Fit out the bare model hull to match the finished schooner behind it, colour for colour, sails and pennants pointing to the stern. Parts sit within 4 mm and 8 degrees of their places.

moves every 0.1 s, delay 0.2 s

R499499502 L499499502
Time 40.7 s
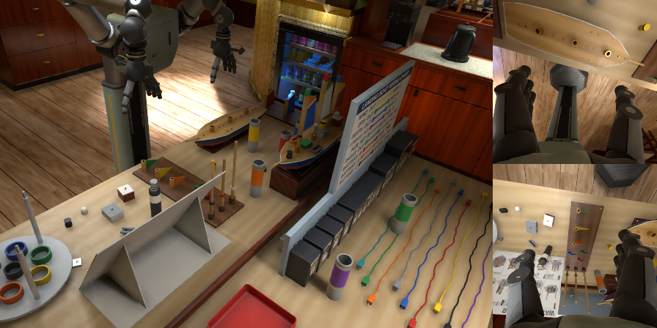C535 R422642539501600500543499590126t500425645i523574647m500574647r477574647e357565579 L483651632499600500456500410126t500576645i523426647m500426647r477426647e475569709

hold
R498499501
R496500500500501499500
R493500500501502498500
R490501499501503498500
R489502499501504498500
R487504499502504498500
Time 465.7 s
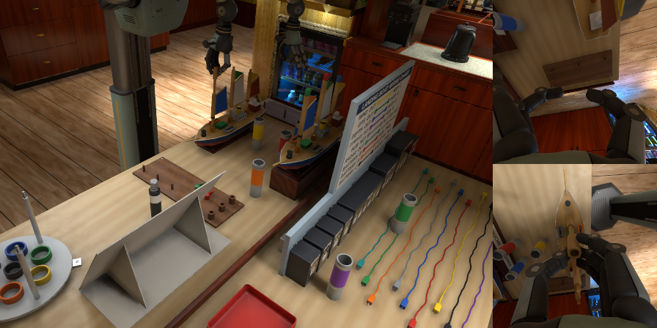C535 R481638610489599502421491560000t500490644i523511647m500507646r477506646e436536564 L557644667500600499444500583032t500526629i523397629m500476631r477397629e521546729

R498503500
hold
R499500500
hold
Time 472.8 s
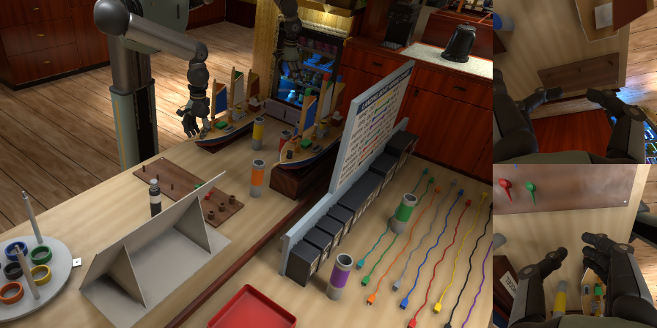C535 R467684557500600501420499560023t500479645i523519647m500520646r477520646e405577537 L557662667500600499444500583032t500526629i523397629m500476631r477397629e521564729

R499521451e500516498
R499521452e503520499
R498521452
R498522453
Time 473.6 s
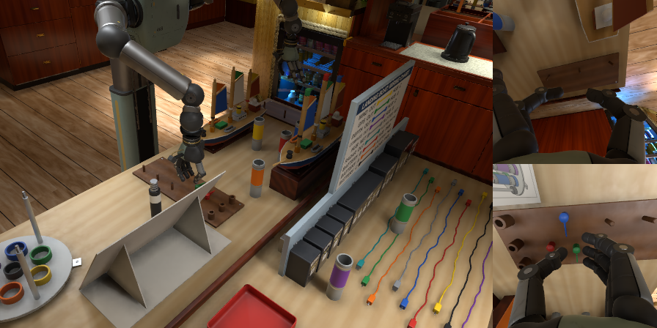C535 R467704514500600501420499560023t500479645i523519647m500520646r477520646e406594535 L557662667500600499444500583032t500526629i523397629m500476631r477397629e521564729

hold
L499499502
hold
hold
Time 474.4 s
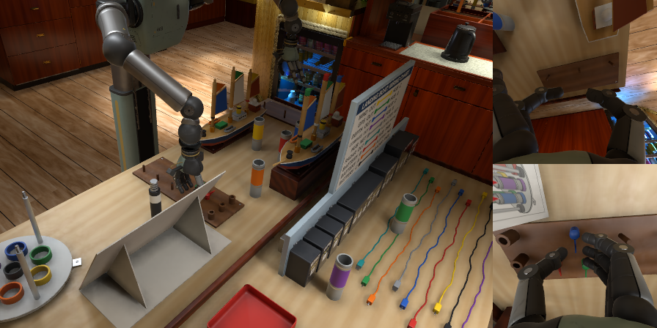C535 R467710509500600500420500560023t500479645i523519647m500520646r477520646e409599536 L557662667500600500444500583032t500526629i523397629m500476631r477397629e521564729

hold
hold
R496506499500498500500
R494514498500497500500
R495516498500497500500
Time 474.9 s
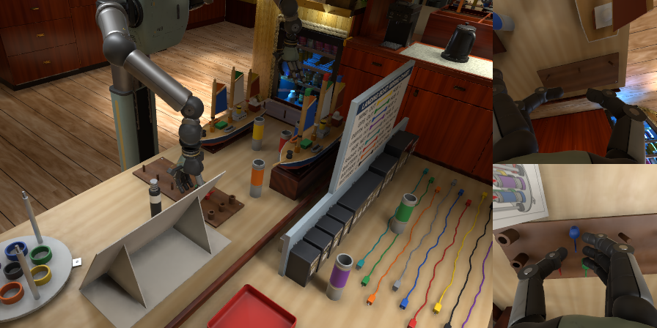C535 R467710509500600500420500560023t500479645i523519647m500520646r477520646e409599536 L557662667500600500444500583032t500526629i523397629m500476631r477397629e521564729

R498512499
R499506501
R499501502
hold
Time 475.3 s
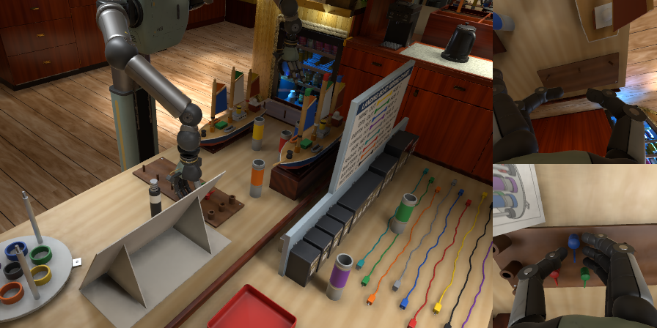C535 R466716508500600500418500557023t500479645i523519647m500520646r477520646e410602537 L557662667500600500444500583032t500526629i523397629m500476631r477397629e521564729

hold
hold
hold
R499499500
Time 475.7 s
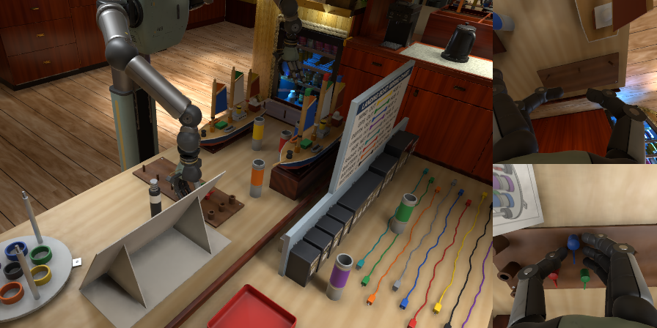C535 R466717508500600500418500557023t500479645i523519647m500520646r477520646e410602537 L557662667500600499444500583032t500526629i523397629m500476631r477397629e521564729

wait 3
Rt500503500i500497500m500497500r500498500
Rt500504500i500495500m500496500r500496500
hold
Rt500504500i500495500m500496500r500496500
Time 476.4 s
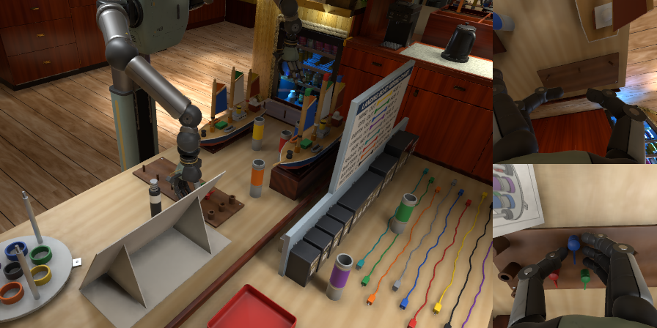C535 R466717508500600500418500557022t500479645i523519647m500519646r477519646e410602537 L557662667500600500444500583032t500526629i523397629m500476631r477397629e521564729

Rt500504500i500495500m500496500r500496500
Rt500504500i500495500m500496500r500496500
Rt500504500i500495500m500496500r500496500
Rt500504500i500500499m500496500r500496500
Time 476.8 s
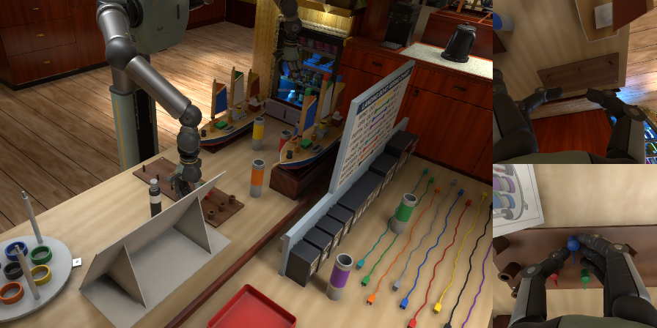C535 R466717508500600500418500557012t500484645i523513647m500514646r477514646e410602537 L557662667500600500444500583032t500526629i523397629m500476631r477397629e521564729

Rt500504500i500500499m500496500r500496500
Rt500504500m500496500r500496500
Rt500499500m500496500r500496500
Ri500500501m500496500r500496500
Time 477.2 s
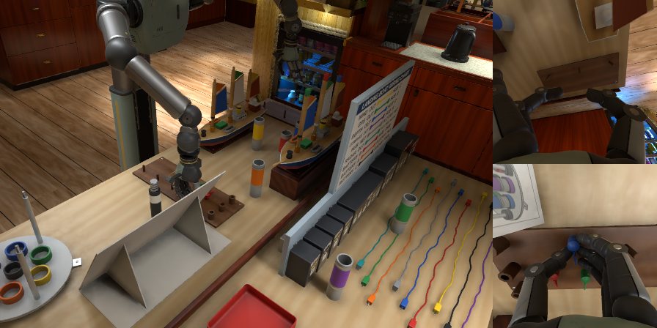C535 R466717508500600500418500557004t500488645i523512646m500510646r477510646e410602537 L557662667500600500444500583032t500526629i523397629m500476631r477397629e521564729

Rm500496500r500496500
Rt500504499i500499500m500501500r500501500
Rt500508498i500497498m500499499r500500499
Rt500510497i500495498m500497498r500499499
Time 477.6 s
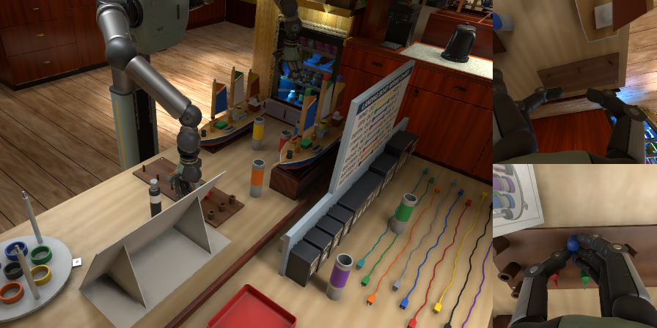C535 R466717508500600500418500557002t500487645i523513647m500506647r477506646e410602537 L557662667500600500444500583032t500526629i523397629m500476631r477397629e521564729

Rm500495498
Rt500506498r500497499
R499496501t500504498i500496499m500496498
R499490501
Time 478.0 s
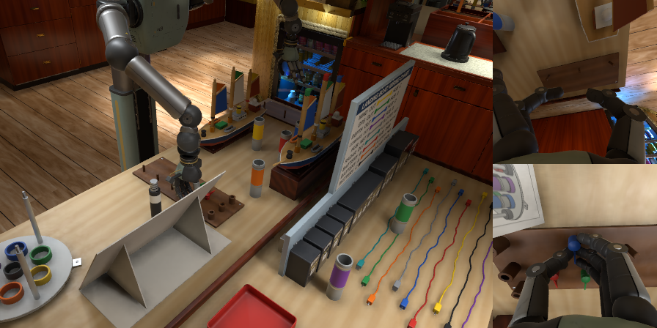C535 R466717508500600500418500557000t500491644i523512647m500507646r477507646e410602537 L557662667500600500444500583032t500526629i523397629m500476631r477397629e521564729

R499484501r500498499
R498480501
R499480501
R500481501
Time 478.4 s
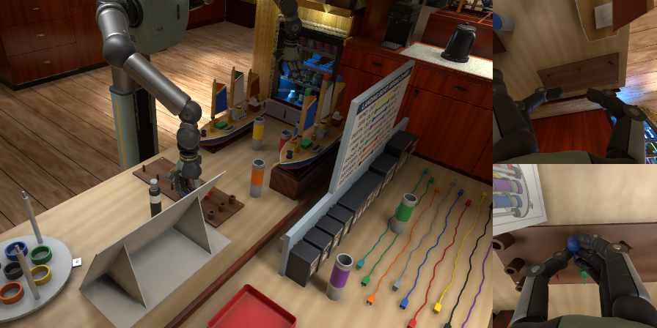C535 R466712508500600500418500557000t500490644i523512647m500507646r477506646e409600536 L557662667500600500444500583032t500526629i523397629m500476631r477397629e521564729

R499485501
hold
hold
hold
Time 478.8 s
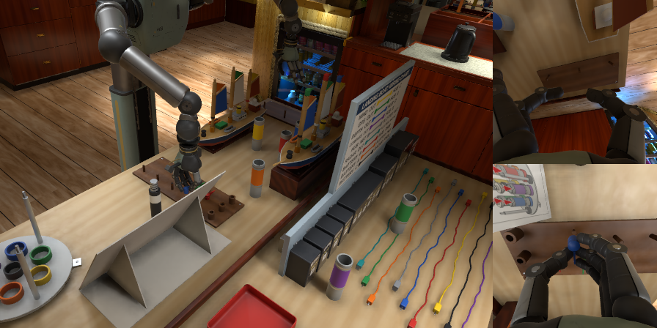C535 R466706508500600500418500557000t500490644i523512647m500507646r477506646e406596535 L557662667500600499444500583032t500526629i523397629m500476631r477397629e521564729

hold
B503503500
B511512500
B521523499
B527529499
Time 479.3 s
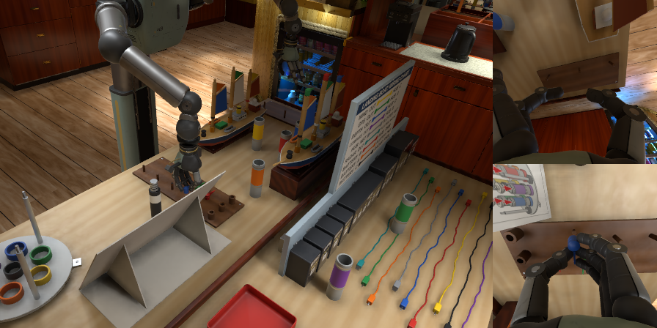C535 R466706508500600500418500557000t500490644i523512647m500507646r477506646e407596536 L557662667500600500444500583032t500526629i523397629m500476631r477397629e522564729

B527528500
B519520501
hold
hold
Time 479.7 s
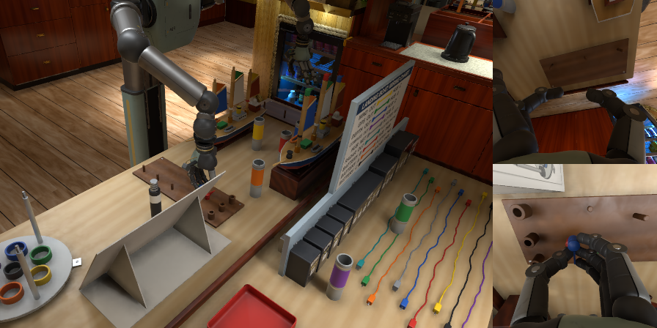C535 R481706512500600500418500557000t500490644i523512647m500507646r477506646e422596540 L573663671499600499444500583032t500526629i523397629m500476631r477397629e536564732

hold
hold
hold
hold
